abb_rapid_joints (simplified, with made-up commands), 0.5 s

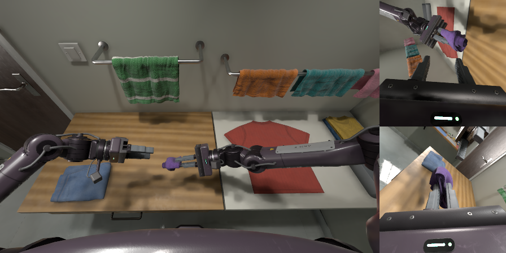R joints 73 43 -126 103 16 26 -167, 388 42 996, -1 97 -24, 72 18 68, 12. L joints -9 62 -4 117 -55 27 113, 390 147 1065, 13 -91 -39, 11 41 -91, 50. Torso joints 850. Base. Head 0 52. Camera 130 1 1554, 61 0 -79, 0 -100 0
T_ROB_R: MoveAbsJ [73.5,43.5,-125.6,103.2,15.7,25.8,-167.0], v10, fine, tool0;
T_ROB_R: g_MoveTo 11.7;
T_ROB_L: MoveAbsJ [-8.8,62.2,-4.2,116.8,-55.4,26.9,113.0], v10, fine, tool0;
T_ROB_L: g_MoveTo 49.8;
Set_torso [849.7];
Set_base [0.0,0.0,0.0];
Set_head [0.1,52.0];

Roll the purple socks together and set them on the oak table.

T_ROB_R: MoveAbsJ [72.6,41.3,-125.7,101.3,15.5,24.3,-168.3], v40, fine, tool0;
T_ROB_R: g_MoveTo 8.9;
T_ROB_L: MoveAbsJ [8.0,63.7,-18.0,112.7,-62.2,26.5,98.2], v150, fine, tool0;
T_ROB_L: g_MoveTo 58.9;
Set_base [0.1,0.1,0.0];
Set_head [0.1,51.9];
